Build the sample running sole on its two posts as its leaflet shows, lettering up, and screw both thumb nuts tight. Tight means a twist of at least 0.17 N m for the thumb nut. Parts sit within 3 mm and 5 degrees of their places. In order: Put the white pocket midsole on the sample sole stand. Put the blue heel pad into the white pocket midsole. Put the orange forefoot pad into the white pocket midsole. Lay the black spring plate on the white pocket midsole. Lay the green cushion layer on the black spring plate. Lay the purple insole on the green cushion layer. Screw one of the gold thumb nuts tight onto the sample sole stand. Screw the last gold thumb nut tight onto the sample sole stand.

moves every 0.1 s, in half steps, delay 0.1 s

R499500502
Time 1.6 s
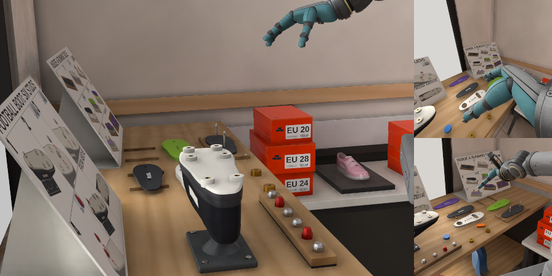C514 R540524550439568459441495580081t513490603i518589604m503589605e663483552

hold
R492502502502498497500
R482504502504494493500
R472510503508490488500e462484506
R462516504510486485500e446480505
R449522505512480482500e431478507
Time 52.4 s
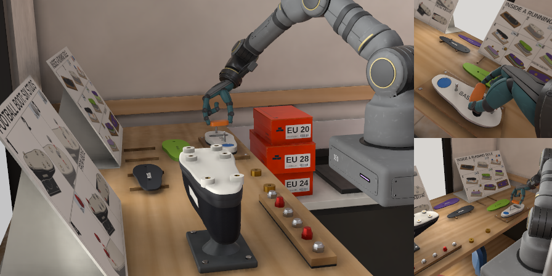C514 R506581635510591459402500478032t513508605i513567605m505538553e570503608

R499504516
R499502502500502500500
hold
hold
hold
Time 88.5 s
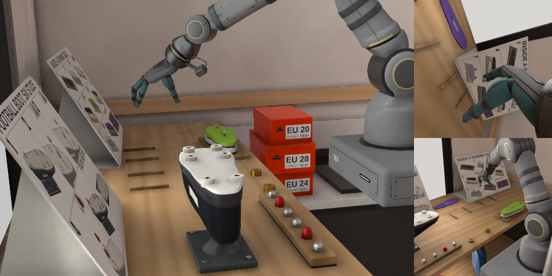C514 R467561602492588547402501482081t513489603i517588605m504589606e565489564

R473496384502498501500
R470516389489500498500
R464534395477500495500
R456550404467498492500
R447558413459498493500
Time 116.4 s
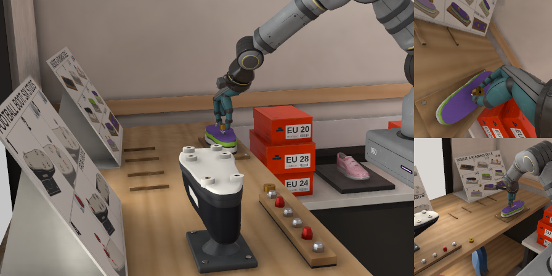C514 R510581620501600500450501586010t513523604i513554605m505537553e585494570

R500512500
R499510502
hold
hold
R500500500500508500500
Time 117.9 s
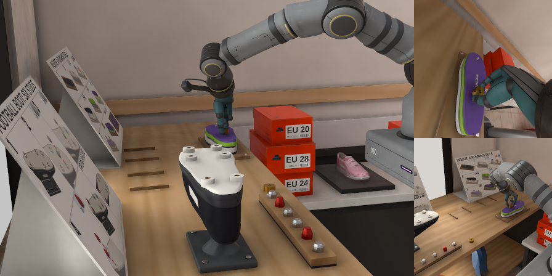C514 R510584620501600499531500595010t514523604i513554605m505538552e572511565

R496502488502496501500t500503499i500497499
R497502476502490501500t500499500i501500500
R512502467502486501500t500498500i501500500
R529502474499484502500t500496500i501498499
R536502511499484502500i500494499
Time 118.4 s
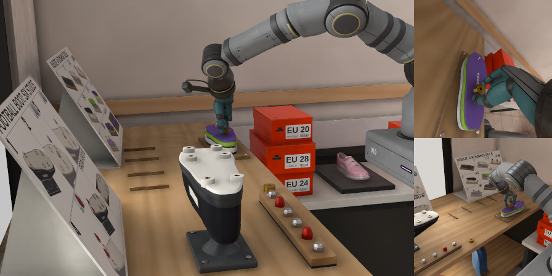C514 R510584617500600501526499597014t514523604i513563606m505538552e574510563

R525500550500484500500t500498500i500493499
R495500554500486500500m500500501
R466500530498486499500i499500500m500499505
R449500512500486500500i500501500m500498506
R445498507500486500500m500499505
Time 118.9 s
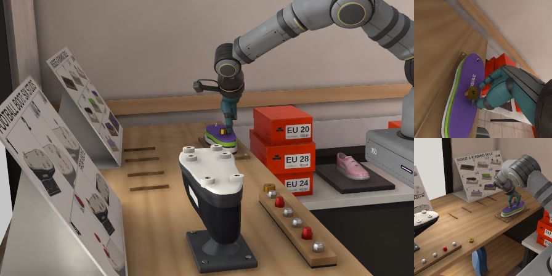C514 R512584623500600500514500599017t508518604i513557605m505537554e576506564

R457498479502486501500t510507500m500500502
R480500451500486500500t508510500
R511500450500486500500t503504500m500500502
R537498476500486500500t499500500
R551498495500486500500
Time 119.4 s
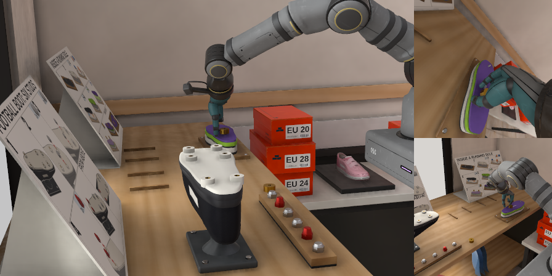C514 R505584617500600500503500600014t515521604i513558605m505536559e575508563

R560500503500486500500t498499500i499499500m500500502
R545500527500486500500i498493499
R513500554500486500500i498491499
R479500551498486499500i499497499
R458500520498486499500
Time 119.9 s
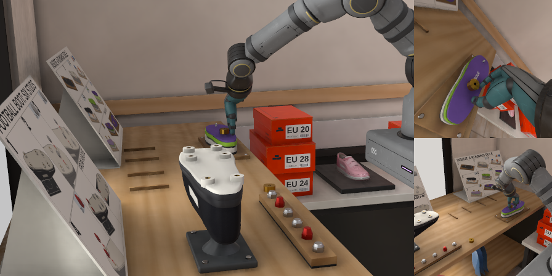C514 R514584621499600501491499600015t513520604i513559605m505536562e581500563

R448498499500486500500i500501500
R444498490502486501500
R464500464502486501500t510507500
R496500445500486500500t510511499
R525500454499486502500t503505499
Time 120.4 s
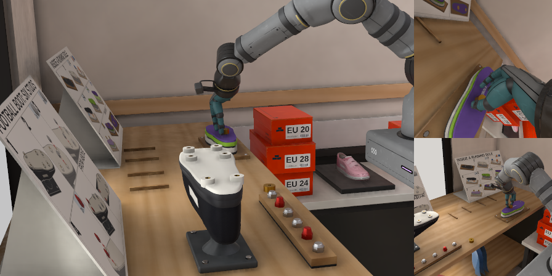C514 R505584621500600501480500598019t511516605i512559605m505536562e577503566

R542498487499486502500t499501500
R550500511500486500500
R558500521499486497500i499498500m500500501
R536500540499486497500t499499500i499492499
R497500555500486500500i500491499
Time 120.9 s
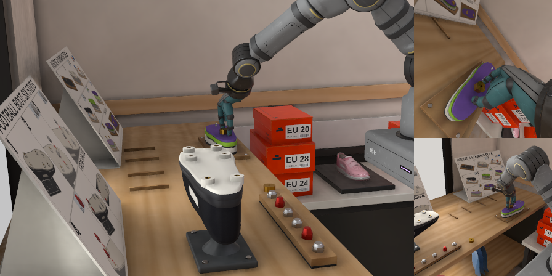C514 R513584618500600500468500595018t513520604i512565606m505536562e584496563

R467502543500488500500i500497499
R456500509500486500500i500500501
R451498484500486500500i500501500
R450498474500486500500t505502500
R474500456499486502500t511506501
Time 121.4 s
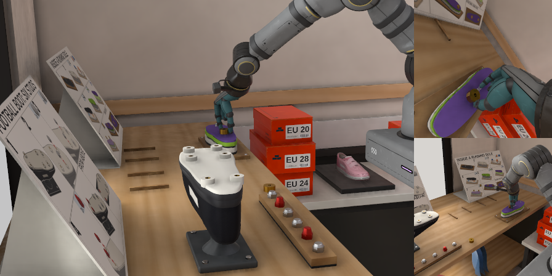C514 R509584623500600500457500590020t504515604i513559606m505536562e581497569

R508500443499486502500t512512500
R536498464t504506500
R543498497500496500500t499501500
R546500521
R550502533
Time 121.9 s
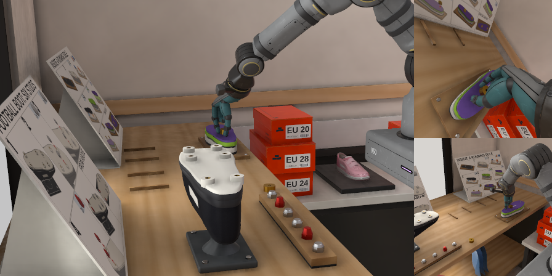C514 R509584615499600500449499586015t515521605i514561605m505536563e585495566

R529502548i498492500
R488500554i499490499
R460500536i500497500
R456500502
R454498479i500501500
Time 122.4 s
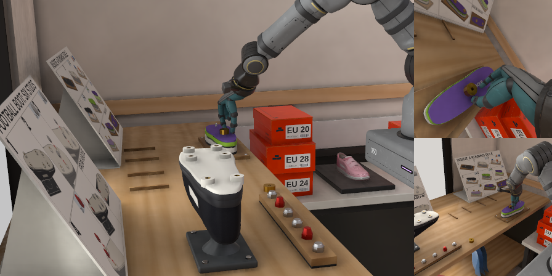C514 R511584625500600500450500586014t513520605i512558605m505536563e584495571

R449498476
R458500484t510506500
Rt512512499
Rt505508499
R500498500t500502500
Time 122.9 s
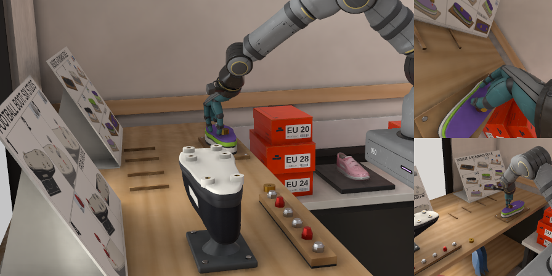C514 R503584621500600500450500586016t514519605i513559605m505536563e580499570

Rt498499500
R503498495
R517498470
R533500450
R542500465t499500500
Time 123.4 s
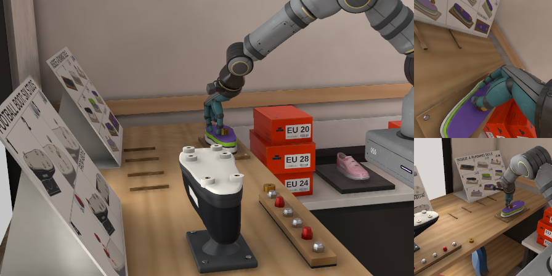C514 R504584620500600500450500587015t513520604i513559605m505536563e581498569

R545500501
R545500522
R550500533
R529500550i499493499
R490500556i499489499
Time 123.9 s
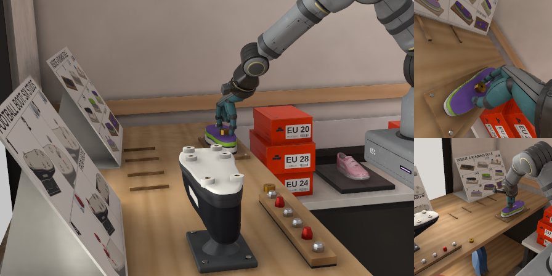C514 R513584618499600500449500586019t513520604i513567606m505536563e587493567

R461500537i500497500
R456500502
R454500479i500501500
R452500471t505502501
R475500455t511505501
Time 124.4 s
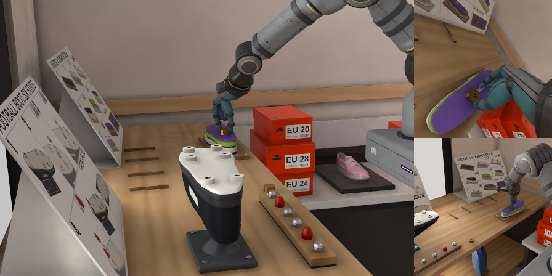C514 R508584623501600500450500587019t504515604i513558605m505536563e582496571

R507500445t512511500
R537500465t504506499
R545498501t500501500
R545500522t498499500
R550500533
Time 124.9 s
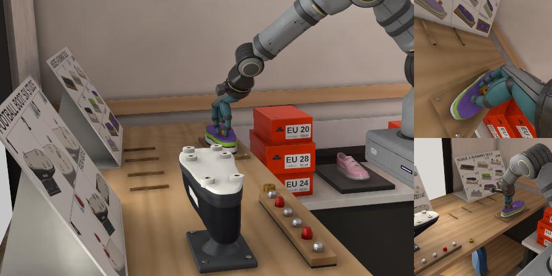C514 R509584615499600500449499586015t515521604i514561606m505536563e585495566

R527500546i499492499
R488498554i499490499
R461500537i500497500e474516533
R456500502i499500500e478518515
R454500479i500501500
